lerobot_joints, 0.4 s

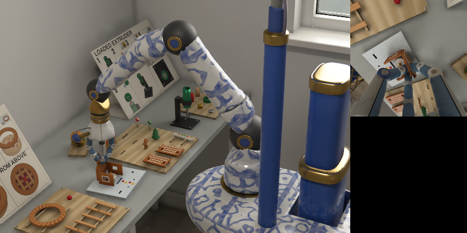R joints -11 29 -1 103 0 44 62, 529 86 75, 6 0 -100, 63 -78 4, 2, tips 0 -7 146, 11 6 147, -6 3 146. Torso joints 440. Base. Camera -475 1357 1085, 44 -76 -48, -88 -48 -4
{"j1.pos": -11.2, "j2.pos": 29.4, "j3.pos": -0.7, "j4.pos": 102.9, "j5.pos": -0.1, "j6.pos": 44.2, "j7.pos": 61.6, "grip.pos": 1, "thumb_x.pos": 0.0, "thumb_y.pos": -7.3, "thumb_z.pos": 145.9, "index_x.pos": 10.9, "index_y.pos": 6.0, "index_z.pos": 146.6, "middle_x.pos": -6.3, "middle_y.pos": 2.8, "middle_z.pos": 145.9, "t1.pos": 439.8, "forward.pos": 0.0, "left.pos": 0.0, "turn_left.pos": 0.0}

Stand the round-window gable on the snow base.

{"j1.pos": -10.8, "j2.pos": 29.9, "j3.pos": -0.6, "j4.pos": 102.6, "j5.pos": 0.0, "j6.pos": 44.4, "j7.pos": 61.0, "grip.pos": 0, "thumb_x.pos": 0.0, "thumb_y.pos": -0.2, "thumb_z.pos": 141.8, "index_x.pos": -1.2, "index_y.pos": -0.6, "index_z.pos": 140.1, "middle_x.pos": 4.5, "middle_y.pos": -2.4, "middle_z.pos": 139.8, "t1.pos": 439.8, "forward.pos": 0.2, "left.pos": -0.1, "turn_left.pos": 0.0}
